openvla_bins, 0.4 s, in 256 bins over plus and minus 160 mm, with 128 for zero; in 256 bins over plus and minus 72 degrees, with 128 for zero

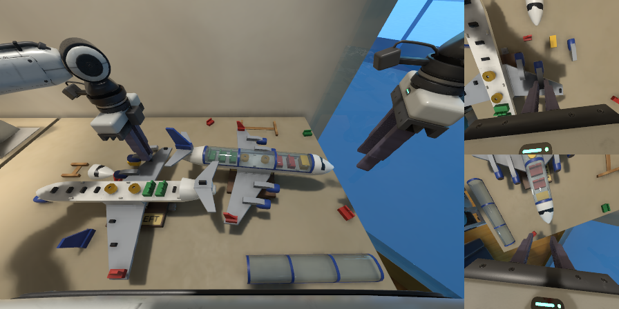R 312 5 361, 0 66 75, 50 -65 57, 45. L -264 -1 476, 1 66 75, -1 -75 66, 13. Base. Head 0 49. Camera 476, 0 -66 -75

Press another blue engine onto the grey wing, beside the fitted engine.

128 128 128 128 128 128 91 128 129 129 128 128 128 1 128 128 128 128 128
